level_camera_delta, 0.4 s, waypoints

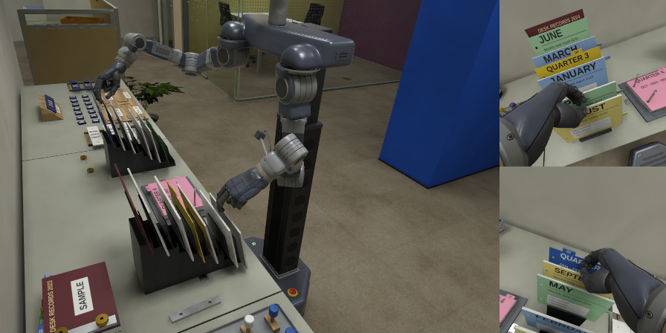R -487 490 1320, 15 93 -34, -90 -1 -43, 9, tips 21 65 111, 21 90 125, 4 87 125, -10 38 59, -21 38 55. L -11 609 859, -21 93 31, 85 2 52, 10, tips 18 -57 117, 23 -80 126, 4 -83 129, -10 -38 58, -21 -37 55. Base. Camera 795, 3 49 87, 100 -6 0

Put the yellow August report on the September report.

R508550504500501500499t500500500i500499500r500500499l501500500 Lt500500500i500500500m500500500r500500500l501500500 B500500500
